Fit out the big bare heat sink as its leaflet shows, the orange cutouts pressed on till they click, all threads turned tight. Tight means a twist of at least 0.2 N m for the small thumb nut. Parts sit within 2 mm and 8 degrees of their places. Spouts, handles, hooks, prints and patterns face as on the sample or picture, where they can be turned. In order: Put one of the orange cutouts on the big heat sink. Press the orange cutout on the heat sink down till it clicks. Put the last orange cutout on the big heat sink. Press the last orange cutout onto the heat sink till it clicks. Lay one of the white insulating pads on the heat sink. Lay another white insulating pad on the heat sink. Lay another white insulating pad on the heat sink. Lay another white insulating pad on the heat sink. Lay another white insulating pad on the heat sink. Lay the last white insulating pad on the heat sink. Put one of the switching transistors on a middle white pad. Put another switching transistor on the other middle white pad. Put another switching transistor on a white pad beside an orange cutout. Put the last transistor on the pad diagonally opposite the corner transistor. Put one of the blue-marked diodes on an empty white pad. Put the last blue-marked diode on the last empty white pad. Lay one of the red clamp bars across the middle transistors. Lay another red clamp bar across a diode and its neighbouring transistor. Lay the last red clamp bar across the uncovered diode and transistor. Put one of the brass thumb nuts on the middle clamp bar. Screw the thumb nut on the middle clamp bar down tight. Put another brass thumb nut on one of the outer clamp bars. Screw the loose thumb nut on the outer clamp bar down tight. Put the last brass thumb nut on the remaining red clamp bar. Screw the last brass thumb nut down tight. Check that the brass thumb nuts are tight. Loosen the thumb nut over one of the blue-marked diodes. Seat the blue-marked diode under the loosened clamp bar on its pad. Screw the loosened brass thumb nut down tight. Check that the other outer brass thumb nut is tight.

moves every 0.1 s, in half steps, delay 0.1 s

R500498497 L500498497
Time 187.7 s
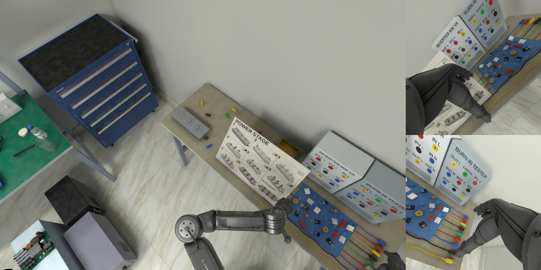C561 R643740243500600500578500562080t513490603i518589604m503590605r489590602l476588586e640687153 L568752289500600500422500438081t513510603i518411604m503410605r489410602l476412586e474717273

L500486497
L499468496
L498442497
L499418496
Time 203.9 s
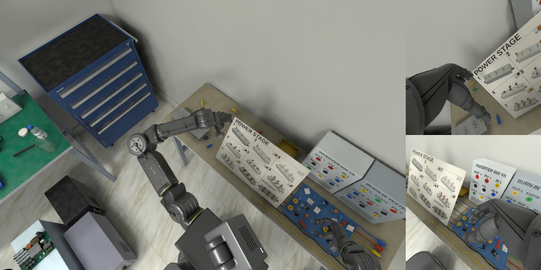C561 R598742273453586518550509586027t513520605i520559605m505559605r492534556l482533550e603719171 L511724381500600500431500428081t513510603i518411604m503410605r489410602l476412586e424706354

R455432531501566631500
R465422529497566644500
R480412530491568659500
R498406526487566673500
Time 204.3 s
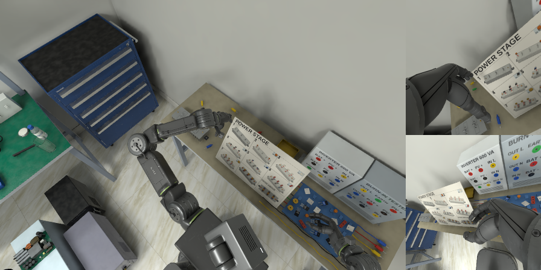C561 R588729281418530549557554562027t513520605i520559605m505559605r492534556l482533550e602720170 L511724381500600500431500428081t513510603i518411604m503410605r489410602l476412586e424706354

R520404523484564687500
R542408519481558698500
R563418514480552709500
R580434507479544720500
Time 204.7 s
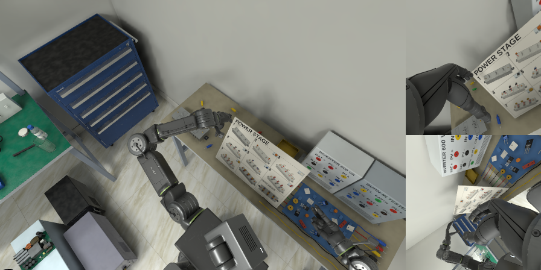C561 R589713286443466575506589545027t513520605i520559605m505559605r492534556l482533550e601722169 L511724381500600499431500428081t513510603i518411604m503410605r489410602l476412586e424706354

R593456498480538730500
R600478492485534739500
R606504486491532744500
R605528483496534735500
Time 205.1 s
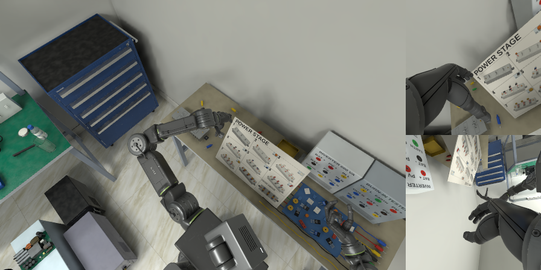C561 R608702287536462585416527547027t513520605i520559605m505559605r492534556l482533550e599723167 L511724381500600499431500428081t513510603i518411604m503410605r489410602l476412586e424706354

R598552482496540713500
R587572483489546678500
R570590481474548639500
R547602481457540604500
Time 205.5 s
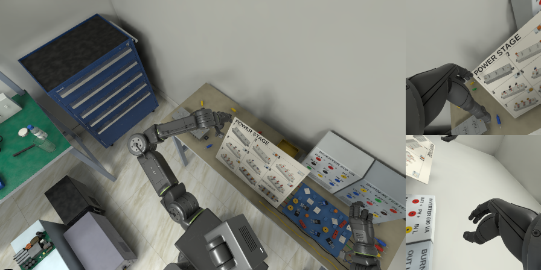C561 R626711285558536573459435564027t513520605i520559605m505559605r492534556l482533550e598723166 L511724381500600500431500428081t513510603i518411604m503410605r489410602l476412586e424706354

R520608479441526573500
R492604476431508553500
R469594473430490541500
R450580470433476536500
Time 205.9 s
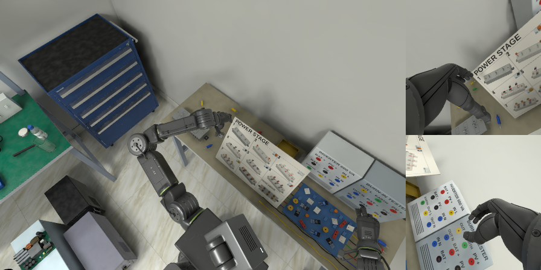C561 R631731281539580546506448585027t513520605i520559605m505559605r492534556l482533550e601721169 L511724381500600500431500428081t513510603i518411604m503410605r489410602l476412586e424706354

R438562468439466532500
R433546468448460528500
R435530469458458526500
R440520472467460521500
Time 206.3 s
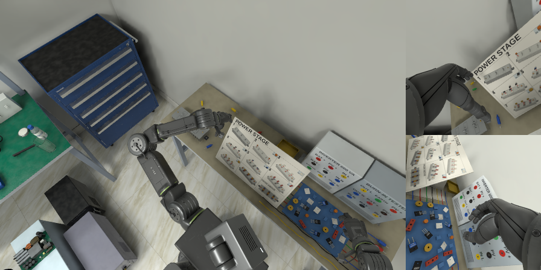C561 R622744275517597517497483599027t513520605i520559605m505559605r492534556l482533550e604720173 L511724381500600500431500428081t513510603i518411604m503410605r489410602l476412586e424706354

R450512475475466519500
R461506480483472516500
R473502486489480512500
R484500492
